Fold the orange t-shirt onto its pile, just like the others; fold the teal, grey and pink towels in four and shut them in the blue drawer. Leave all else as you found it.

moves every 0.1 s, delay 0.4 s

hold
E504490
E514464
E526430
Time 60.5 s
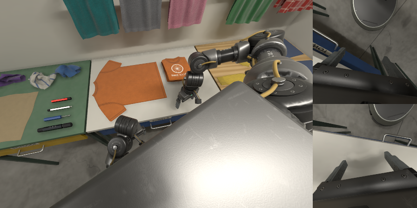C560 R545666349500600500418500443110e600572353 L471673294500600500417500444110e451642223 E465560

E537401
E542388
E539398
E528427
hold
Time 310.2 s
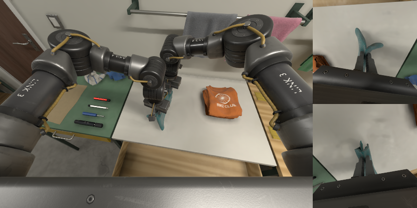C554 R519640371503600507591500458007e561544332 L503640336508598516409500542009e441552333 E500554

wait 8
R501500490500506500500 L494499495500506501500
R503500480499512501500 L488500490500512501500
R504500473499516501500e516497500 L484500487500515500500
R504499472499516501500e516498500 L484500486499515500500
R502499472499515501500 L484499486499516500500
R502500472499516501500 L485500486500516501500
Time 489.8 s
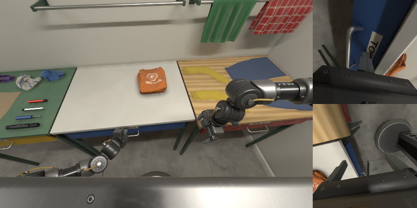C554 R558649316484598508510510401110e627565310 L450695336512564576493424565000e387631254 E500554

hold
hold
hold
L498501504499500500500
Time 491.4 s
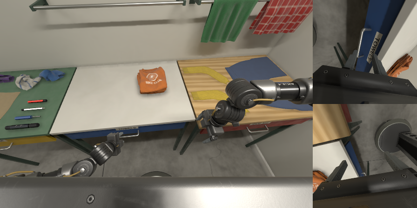C554 R558649315484598508510510401110e627565308 L447683318514578561492440580044e376624249 E500554

L495487490492500499500e499471555
L492486490492500500522e507472559
L490482489491499500500e513469562
L488478489489499501500e514466560
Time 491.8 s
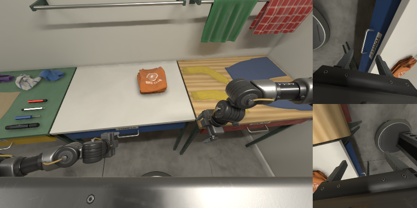C554 R558649315484598508510510401110e627565309 L446674311515586550491451587066e365611260 E500554

L488477490489499501522e512463551
L490482493491500501500e507468534
L492487495493500501500e503475522
L495491497495500501500e502482515
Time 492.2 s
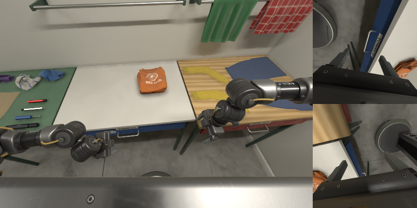C554 R558649315484598508510510401110e627565309 L443666306516590541490460591088e366600281 E500554

L496492497496499500500e501483511
L497492497497500500500e500483509
L501492496496501499500e502474514
L505492495496502499500e508456528
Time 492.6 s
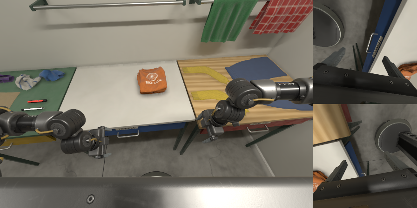C554 R558649315484598508510510401110e627565309 L439659304516594531491470595110e369588295 E500554

L499492497497500500500e513437535
L494491498497499501500e516432532
L494491498496499500500e518437525
L494492499496500500500e520446519
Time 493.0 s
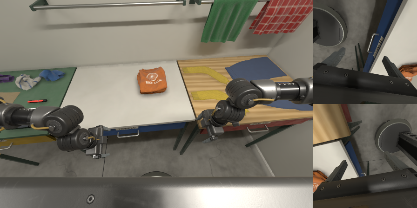C554 R558649315484598508510510401110e627565309 L439656302516595526491475596110e369581299 E500554

L494494500e514464513
L496496501e506482505
hold
hold
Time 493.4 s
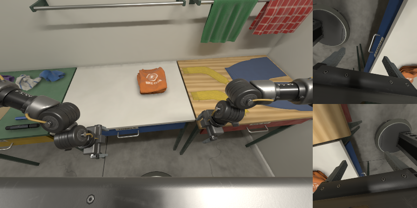C554 R558650315484598508510510401110e627565309 L438653301516596522490479597110e375557311 E500554

hold
hold
hold
hold
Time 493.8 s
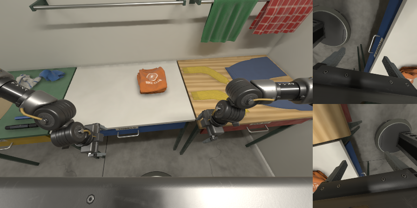C554 R558649315484598508510510401110e627565309 L436652302516597521490480598110e379547314 E500554

hold
hold
hold
hold
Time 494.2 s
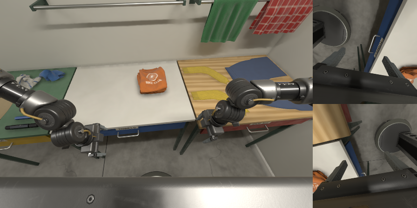C554 R558649315484598508510510401110e627565309 L436652301516597521490481598110e379547314 E500554

hold
hold
hold
